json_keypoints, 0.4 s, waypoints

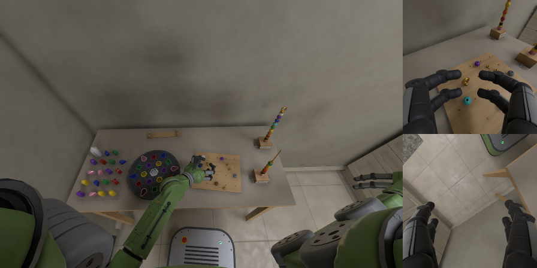R 300 -634 219, 0 0 -100, 51 86 0, 126, tips 18 -74 147, 18 74 147, -18 74 147, -18 -74 147. L 443 -4 89, 69 -49 -53, -58 -81 0, 27, tips 18 22 131, 18 -22 131, -18 -21 131, -18 22 131. Base. Camera 104 2 812, 58 4 -81, 6 -100 0
{"right": {"points": [299.8, -633.7, 339.4, 262.2, -696.4, 219.4, 337.2, -571.0, 219.3], "thumb": [18.4, -73.8, 146.7], "index": [18.4, 73.7, 146.7], "middle": [-18.4, 73.7, 146.7], "ring": [-18.4, -73.7, 146.7]}, "left": {"points": [359.7, 54.9, 152.7, 428.8, -23.7, 89.4, 456.3, 14.9, 89.2], "thumb": [18.3, 21.6, 130.7], "index": [18.4, -21.8, 130.7], "middle": [-18.4, -21.4, 130.6], "ring": [-18.4, 21.6, 130.5]}, "base": [0.0, 0.0, 0.000]}

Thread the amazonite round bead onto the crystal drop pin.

{"right": {"points": [300.0, -633.5, 339.4, 262.4, -696.3, 219.5, 337.3, -570.9, 219.3]}, "left": {"points": [361.3, 59.1, 93.5, 431.2, -18.7, 30.1, 458.2, 19.9, 29.9], "thumb": [18.2, 21.8, 131.0], "index": [18.4, -21.9, 130.6], "middle": [-18.4, -21.6, 130.8], "ring": [-18.4, 21.7, 130.4]}, "base": [-0.1, 0.0, 0.000]}
